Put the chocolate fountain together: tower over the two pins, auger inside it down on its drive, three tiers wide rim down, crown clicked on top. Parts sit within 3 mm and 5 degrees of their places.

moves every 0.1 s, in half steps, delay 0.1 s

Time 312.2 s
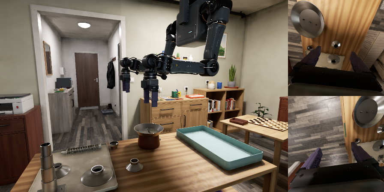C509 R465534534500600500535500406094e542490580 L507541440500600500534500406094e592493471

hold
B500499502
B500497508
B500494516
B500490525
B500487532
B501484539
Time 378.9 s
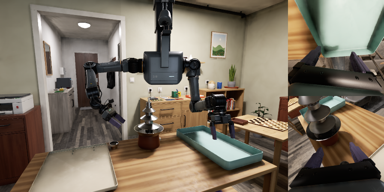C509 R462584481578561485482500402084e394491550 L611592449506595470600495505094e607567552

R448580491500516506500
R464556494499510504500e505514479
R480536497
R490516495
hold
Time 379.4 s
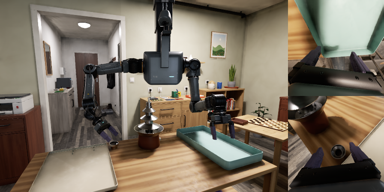C509 R450603479573564477471500404084e396496544 L611592449506595470600495505094e607568552

hold
hold
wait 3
R508516497
R515532495
R519536493
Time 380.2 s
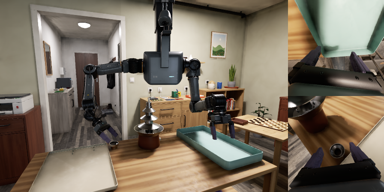C509 R450605479573564477470500405084e396497543 L611592449506595470600495505094e607568552

R514530493
R508518497
R500506500
hold
hold
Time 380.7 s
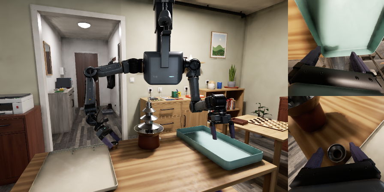C509 R453612477573564477470500405084e398501538 L611592449506595470600495505094e607568552

R500500500500500500460
R500500500500500500460
R500500500500500500460
hold
R500500500500500500472
hold
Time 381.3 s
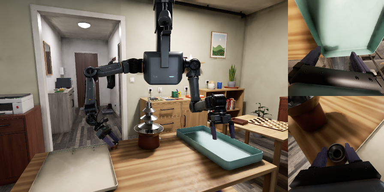C509 R453612477573564477470500405057e398501538 L611592449506595470600495505094e607568552

hold
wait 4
R500476500
R503450501500498500500
R503422501500492500500
R508400504500486500500
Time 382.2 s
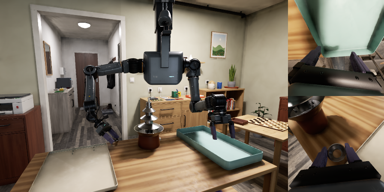C509 R453604478573564478471500404056e397498541 L611592449506595470600495505094e607568552

R517386505502484499500
R524382506502482499500
R533382509500482500500
R542384510499482498500
R548386510501482497500
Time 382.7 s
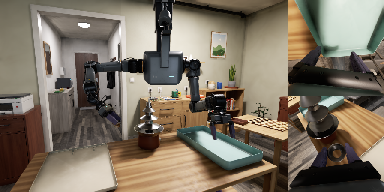C509 R461570480576564490488499401056e393487554 L611592449506595470600495505094e606568552

R555390510502480499500
R562394512500482500500
R569398514500482500500
R578408516502482499500
R589418517501482497500
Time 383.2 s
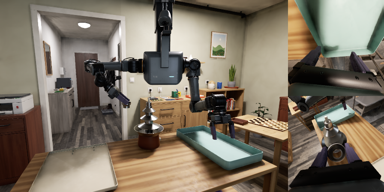C509 R476543483576565502503499400056e393485553 L611592449506595470600495505094e607568552

R600436517499482498500e510488445
R606452517500484500500
R599472515500486500500
R584492514501488497500
R559500511
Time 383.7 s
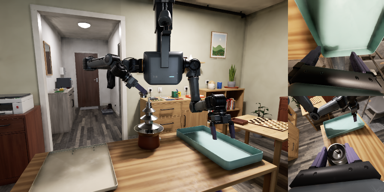C509 R503530488575565514519500402056e397482536 L611592449506595470600495505094e607568552

R534502507
R514502503
hold
R499500498
hold
hold
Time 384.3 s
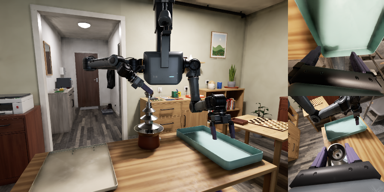C509 R510530489575564515520500402056e400483530 L611592449506595470600495505094e607568552

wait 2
R500518500
R499534498
R499534498
R500526500
R498522501
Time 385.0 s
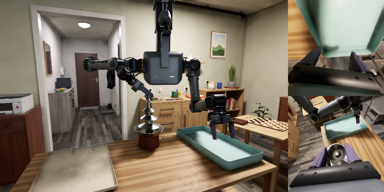C509 R510536489575564515520500402056e400484529 L611592449506595470600495505094e607568552

R499520498
R500518500
R500516500
R499510498
hold
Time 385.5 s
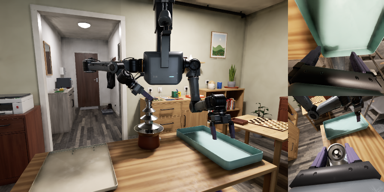C509 R510541489576564515520500402056e400486529 L611592449506595470600495505094e607568552

R500510500499500503500
hold
R499508498499500503509
hold
R501506497
R501504497
hold
R500500500500502500509
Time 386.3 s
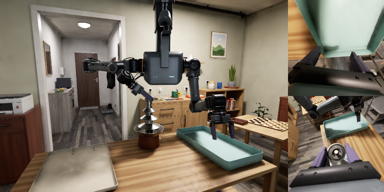C509 R510541489575564515520500402057e400486529 L611592449506595470600495505094e607568552

R500498500
R501494497
R501490497500500500509
hold
hold
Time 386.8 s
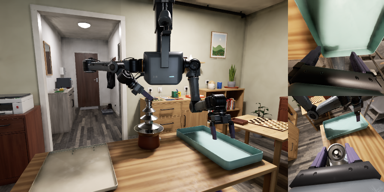C509 R510540489575564515519500402057e400486529 L611592449506595470600495505094e607568552

hold
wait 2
R500498500500498500516
hold
R500500500500500500500
hold
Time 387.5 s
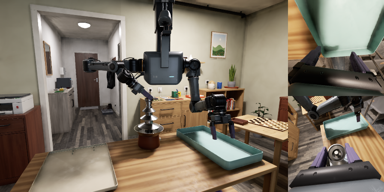C509 R510540489575564515520500402057e400486529 L611592449506595470600495505094e607568552

hold
hold
R489492500
R473478495
R452460492
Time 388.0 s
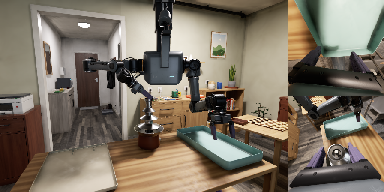C509 R508538489575564515520500402073e400485529 L611592449506595470600495505094e607568552

R434444488
R427438486
R427438486
R438446488
R459462491
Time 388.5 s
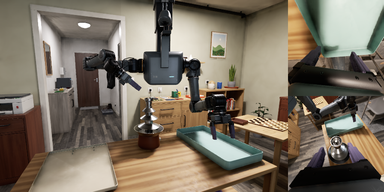C509 R490523485575564515519499402073e396482540 L611592449506595470600495505094e606568552

R477480495
R491492499
hold
hold
hold
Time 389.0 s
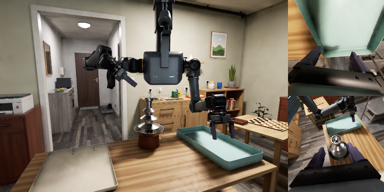C509 R486518484575564515520500402073e396481541 L611592449506595470600495505094e607568552

hold
hold
hold
hold
hold
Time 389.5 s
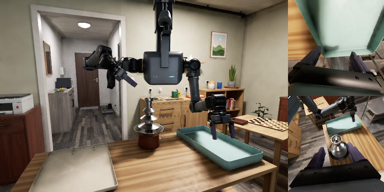C509 R486518484575564515520500402073e396481541 L611592449506595470600495505094e607568552

done
